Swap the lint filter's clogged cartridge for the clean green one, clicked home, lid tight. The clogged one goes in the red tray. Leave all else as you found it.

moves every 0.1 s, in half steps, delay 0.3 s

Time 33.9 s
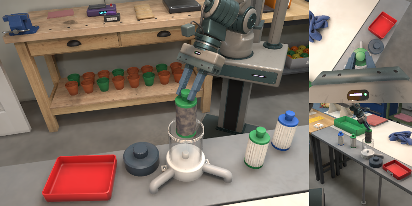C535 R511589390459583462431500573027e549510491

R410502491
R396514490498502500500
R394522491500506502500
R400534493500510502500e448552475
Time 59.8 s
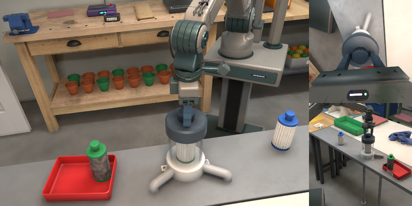C535 R512609390500600500506500400060e553529464

R500500500502386498500
R500500500502386498500
R500500500502384498500
R500500500500384498500
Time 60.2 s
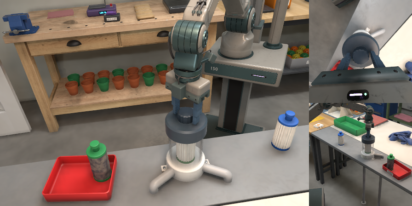C535 R512609390500600500578500437060e549529467

R500500502500386498500
R500500502502386498500
R502502500502386498500
R500502498502386498500
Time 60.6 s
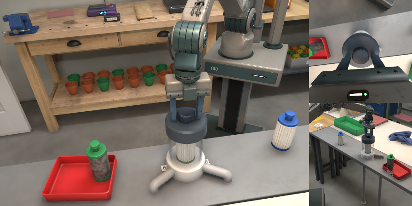C535 R512609390500600500599500516060e544530469

R500500500500386498500e471510511
R500498500500386498500
R500500502500386498500
R500500500502384500500
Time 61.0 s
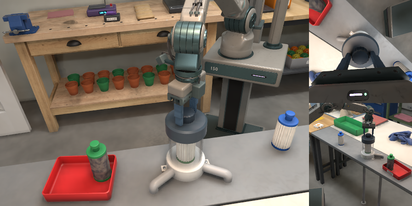C535 R512609390500600500555500583060e539532471

R500500500502384500500
R500500500500386498500
R500500500501386496500
R500500500500410498500
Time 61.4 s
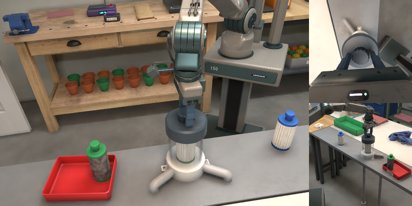C535 R512609390500600500475500597060e534534473

R500500500500454500500
hold
hold
hold
